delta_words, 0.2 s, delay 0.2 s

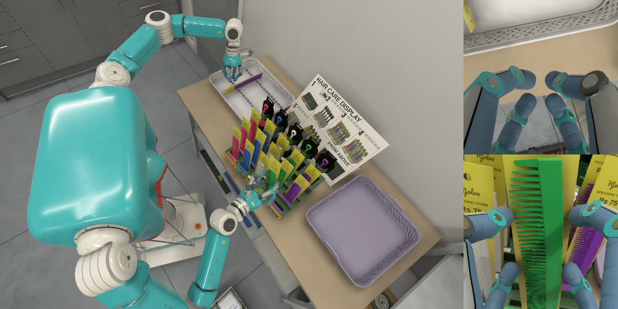R 160 752 281, 75 13 65, 48 57 -66, 63, tips 0 -38 122, 38 0 122, 0 38 122, -38 0 122. L 28 775 809, 0 98 -20, 94 -7 -34, 16, tips 0 15 123, 15 0 123, 0 -15 123, -15 0 123. Base. Camera 981, 3 89 46, 100 -4 0

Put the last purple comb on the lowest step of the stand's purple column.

R right 25 down 18 away 19 tipaway 11 cw 3 tipleft 3 close 14t500522493i468500488m500469488r532500488 L left 1 down 77 away 81 tipaway 8 ccw 7 close 1t500500500i499500500m500500499r500500500 B500500500
